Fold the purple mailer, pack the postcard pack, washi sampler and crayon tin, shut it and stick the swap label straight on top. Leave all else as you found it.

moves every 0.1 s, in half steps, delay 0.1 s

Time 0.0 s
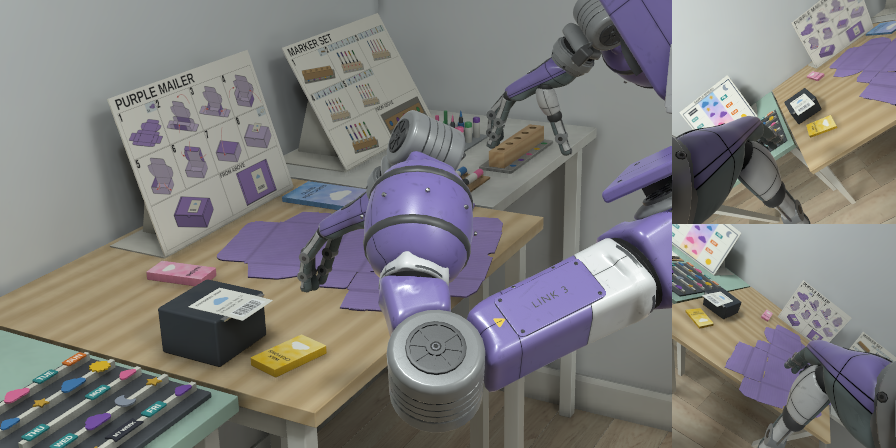C521 R569628661500600500414500550096t515488623i521606624m504606625r487607622e648617681 L501643568500600500586500450096t515512623i521394624m504394625r487393622e518632490

hold
R500494500 L500494500
R500482500e496490499 L500482500e502496508
R500466500e497476497 L500464500e505486511
R500454500500500502500e497464497 L500454500500500502500e505472511
R502444500e491460498 L500446500e501466514
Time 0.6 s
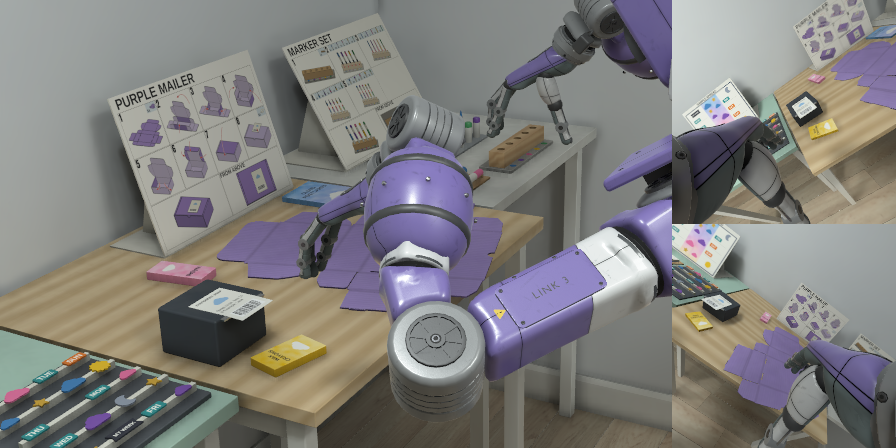C521 R569623661500600500414500551096t515488623i521606624m504606625r487607622e647615680 L501637568500600500586500450096t515512623i521394624m504394625r487393622e518630492

R502446500e491460498 L500448500e501466512
R500456500e495462497 L500456500e504466507
R498462500e499462496 L500460500e505468505
R500460500e501460496 L500458500e505466505
R500462500e503462495 L500464500e507468504
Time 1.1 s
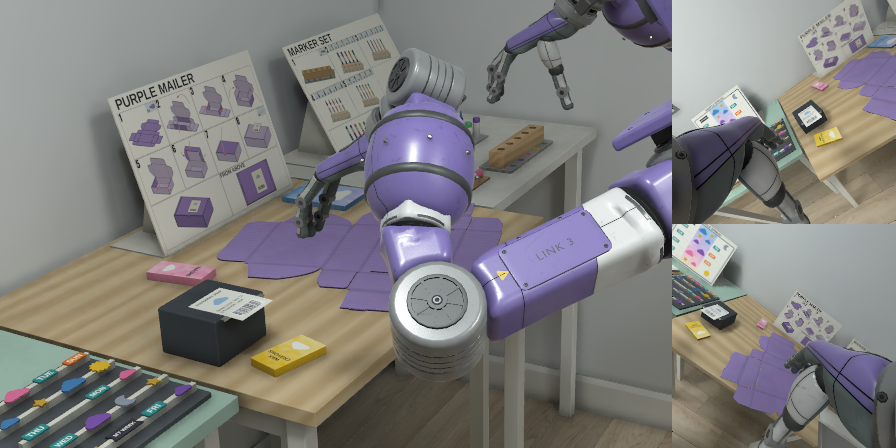C521 R569609661499600500414499551096t515488623i521606624m504606625r487607622e645604680 L501623568499600501586501450096t515512623i521394624m504394625r487393622e519621495

R500472500e507462494 L500472500e511474502
R498488500500500498500e509472496 L500488500500500498500e513484501
R498500500 L500500500e509498502
hold
hold
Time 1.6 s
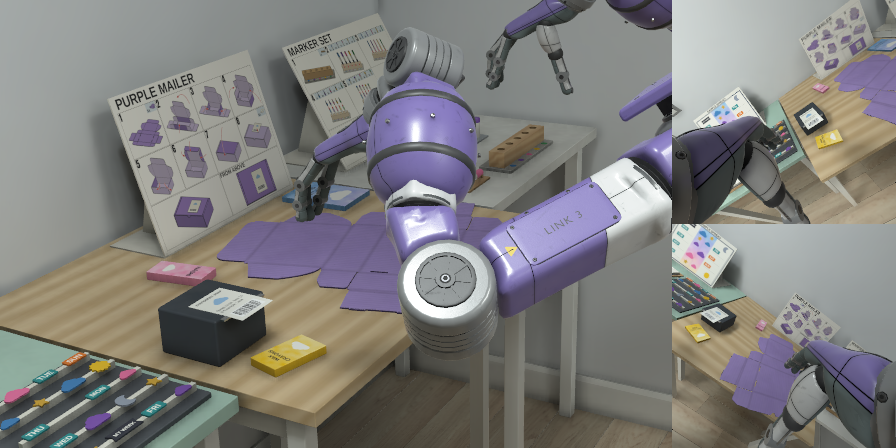C521 R569605661500600500414501550096t515488623i521606624m504606625r487607622e647596679 L501619568500600500586500450096t515512623i521394624m504394625r487393622e522615495

hold
hold
L500500502500502500500
L503504503496510499500
L508510508489522498500e497488495
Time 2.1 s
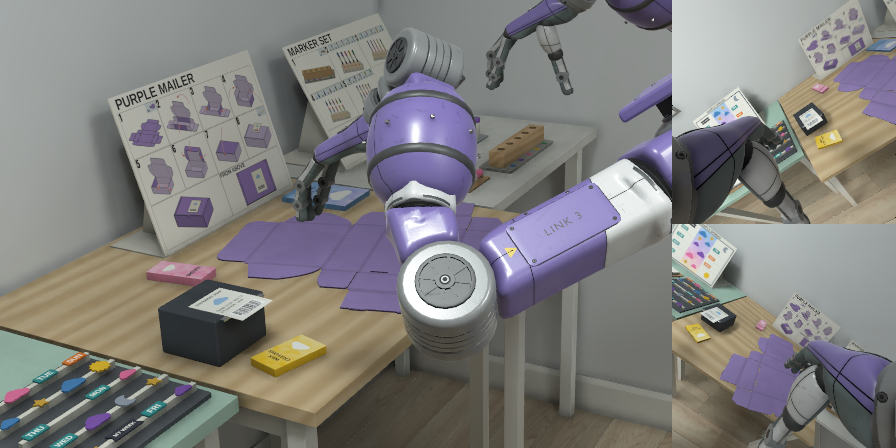C521 R569605661500600500414500551096t515488623i521606624m504606625r487607622e647596679 L501619569500600500586500448096t515512623i521394624m504394625r487393622e522616495

L515518513485536497500e495476489
L521526511483550496500e496472484
L523530511480562494500e495468481
L525534509482568492500e495462481
L528538504487572487500e499458471
